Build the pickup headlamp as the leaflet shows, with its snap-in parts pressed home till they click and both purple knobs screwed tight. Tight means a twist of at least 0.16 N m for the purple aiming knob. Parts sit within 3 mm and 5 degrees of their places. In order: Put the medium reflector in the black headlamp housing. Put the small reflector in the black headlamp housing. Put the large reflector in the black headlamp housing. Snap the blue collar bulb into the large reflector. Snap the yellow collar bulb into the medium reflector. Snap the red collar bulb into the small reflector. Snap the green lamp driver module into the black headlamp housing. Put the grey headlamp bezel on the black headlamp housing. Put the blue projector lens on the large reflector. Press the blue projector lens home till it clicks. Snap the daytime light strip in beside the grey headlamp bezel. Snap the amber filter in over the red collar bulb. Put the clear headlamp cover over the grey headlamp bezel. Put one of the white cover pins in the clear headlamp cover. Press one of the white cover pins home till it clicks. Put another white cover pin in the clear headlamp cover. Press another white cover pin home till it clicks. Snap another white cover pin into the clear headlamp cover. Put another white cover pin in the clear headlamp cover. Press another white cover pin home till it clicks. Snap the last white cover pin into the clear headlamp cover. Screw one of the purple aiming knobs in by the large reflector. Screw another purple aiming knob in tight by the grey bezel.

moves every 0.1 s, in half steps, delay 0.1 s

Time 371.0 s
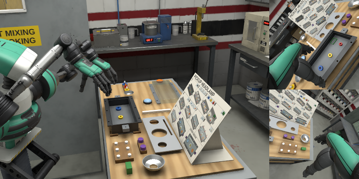C524 R461612492500600500597500477096t515488623i521606624m504606625r487607622l472604602e394598432 L456643593499600500402500522096t515512623i521394624m504394625r487393622l472396602e392647651

hold
B502501502
B506502507
B513504514
B520507521
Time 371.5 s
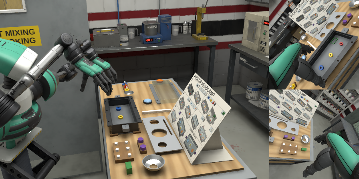C524 R464612494500600500598500479096t515488623i521606624m504606625r487607622l472604602e398598433 L457643596500600500402500520096t515512623i521394624m504394625r487393622l472396602e392647652

L506502501 B526509527
B531511532
B535513537
B538515541
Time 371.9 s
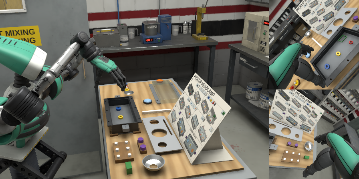C524 R480612506500600500599500487096t515488623i521606624m504606625r487607622l472604602e419598440 L464643607500600500401500512096t515512623i521394624m504394625r487393622l472396602e394647657

B540515544
B542516545
B542516545
B540515544
